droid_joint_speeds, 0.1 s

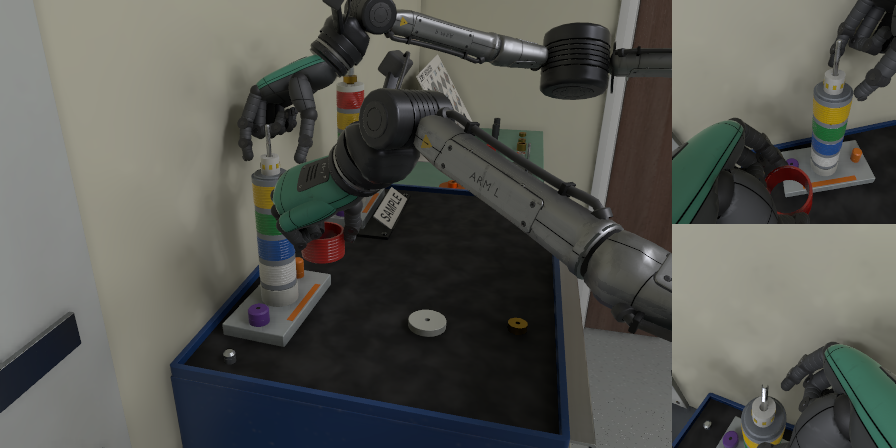R joints 87 8 -61 48 -115 61 -134, 690 40 229, 0 50 -87, 100 1 0, 38, tips 15 10 125, 15 81 126, 7 44 69, -10 41 61, -22 40 54. L joints 72 50 -62 95 68 -59 58, 595 142 171, 4 -50 -86, -100 -10 1, 29, tips 15 -15 125, 15 -73 126, 6 -45 63, -10 -42 56, -22 -42 51. Torso joints 353. Base. Camera 399 733 461, 26 -87 -41, -96 -28 -3

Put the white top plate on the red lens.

[-0.47, 0.63, 0.31, 1.05, -0.14, 0.22, 0.02, 0.48, 0.000, 0.000, 0.000, 0.000, 0.000, 0.000, 0.000, -0.013, 0.020, 0.000, -0.022, 0.028, 0.000, 0.000, 0.000, 0.49, -0.52, 0.07, -0.77, 0.18, -0.35, -0.32, 0.86, 0.000, 0.000, 0.000, 0.000, 0.000, 0.000, 0.000, 0.000, 0.000, 0.000, 0.000, 0.000, 0.000, 0.000, 0.000, -0.002, 0.000, 0.000, 0.00]
